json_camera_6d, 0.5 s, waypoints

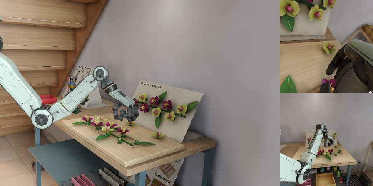R -72 141 1293, -5 98 19, 97 10 -24, 11, tips 22 35 129, 23 78 131, 8 53 89, -13 48 79. Camera 481, 5 -98 -19
{"arm": {"position": [-0.072, 0.141, 1.293], "rotation": [0.257, -0.172, 0.951, 0.965, 0.096, -0.243], "gripper": 0.011, "thumb": [0.022, 0.035, 0.129], "index": [0.023, 0.078, 0.131], "middle": [0.008, 0.053, 0.089], "ring": [-0.013, 0.048, 0.079]}}

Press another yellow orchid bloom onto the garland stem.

{"arm": {"position": [-0.063, 0.117, 1.430], "rotation": [0.264, -0.173, 0.949, 0.963, 0.096, -0.250], "gripper": 0.011, "thumb": [0.022, 0.035, 0.129], "index": [0.023, 0.078, 0.131], "middle": [0.007, 0.053, 0.089], "ring": [-0.013, 0.048, 0.080]}}
